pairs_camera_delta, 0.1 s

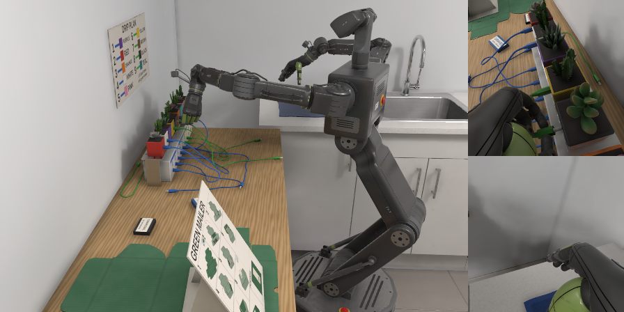R 276 -373 2192, -30 95 10, -70 -29 65, 96, tips 15 -12 123, 21 106 124, 4 106 125, -13 107 122, -28 104 102. L -214 -129 1827, -36 76 54, -6 -59 80, 2, tips 17 -34 106, 19 -57 107, 7 -45 63, -10 -43 56, -22 -42 51. Base. Camera 764, -1 -91 -41

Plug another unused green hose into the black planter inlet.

R: position x=+0 y=+0 z=+0 thumb thumb_x=+0 thumb_y=+0 thumb_z=+0 index index_x=+0 index_y=+0 index_z=+0 | L: position x=-2 y=-1 z=-1 rotation rx=+0.0 ry=-0.4 rz=-0.2 grip=-2 thumb thumb_x=+1 thumb_y=-6 thumb_z=-2 index index_x=+1 index_y=+7 index_z=-4 middle middle_x=+0 middle_y=+1 middle_z=+1 ring ring_x=+0 ring_y=+0 ring_z=+0 little little_x=+0 little_y=+0 little_z=+0 | base forward=+0 left=+0 turn_left=+0.0
